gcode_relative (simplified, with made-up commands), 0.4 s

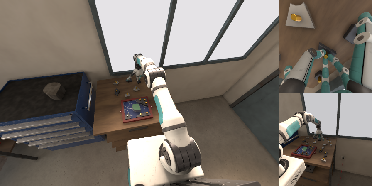R 790 64 38, 0 0 -100, 96 -27 0, 7, tips 0 -12 146, 110 -36 132, 7 9 147, -6 8 147, -110 -36 132. Base. Camera 19 176 804, 61 -10 -79, -16 -99 0

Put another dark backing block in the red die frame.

G91 G1 X0.3 Y0.2 Z3.8 A0.0 B0.0 C0.0 S0.0
M100 (thumb) 0.0 -0.3 1.4
M100 (index) -6.5 2.3 4.7
M100 (ring) 0.1 -0.1 1.0
M100 (little) 6.2 2.0 5.4
